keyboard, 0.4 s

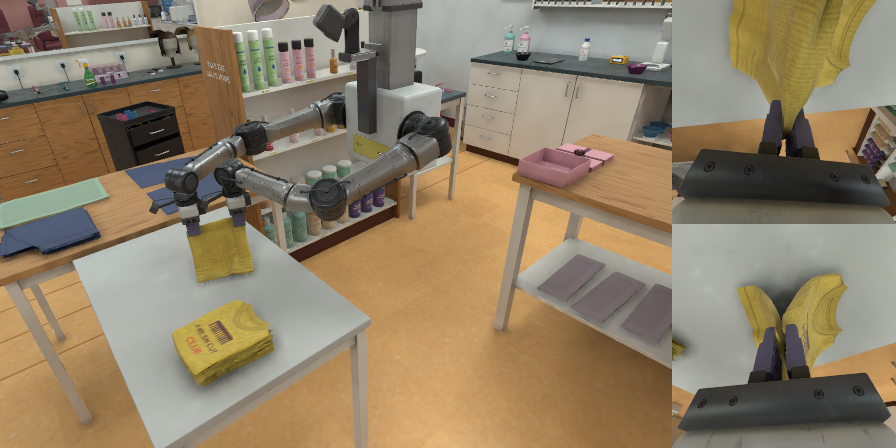R -489 683 1158, 0 100 0, -34 0 94, 9. L -354 683 1205, 0 100 0, -34 0 94, 9. Base. Camera 831, -3 51 86, 100 5 0

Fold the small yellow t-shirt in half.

R> d3 r33 w1 x5 L> d1 r33 i1 x3
